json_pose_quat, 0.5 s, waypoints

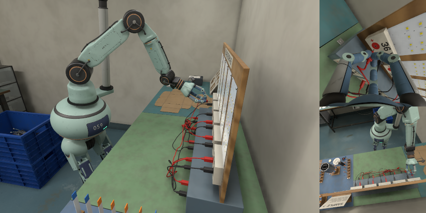R 519 407 172, 85 28 -46, 49 -76 44, 2, tips 0 -11 145, 2 2 141, -10 9 146. Base. Camera 860 -543 556, -52 75 -40, 82 57 -1
{"arm": {"position": [0.519, 0.407, 0.172], "rotation": [0.052, 0.780, 0.346, 0.519], "gripper": 0.002, "thumb": [0.000, -0.011, 0.145], "index": [0.002, 0.002, 0.141], "middle": [-0.010, 0.009, 0.146]}, "base": [0.000, 0.000, 0.000]}

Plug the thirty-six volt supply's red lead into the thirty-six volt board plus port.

{"arm": {"position": [0.537, 0.416, 0.171], "rotation": [0.055, 0.772, 0.340, 0.534], "gripper": 0.017, "thumb": [0.000, 0.011, 0.131], "index": [-0.016, -0.009, 0.125], "middle": [0.018, -0.010, 0.123]}}
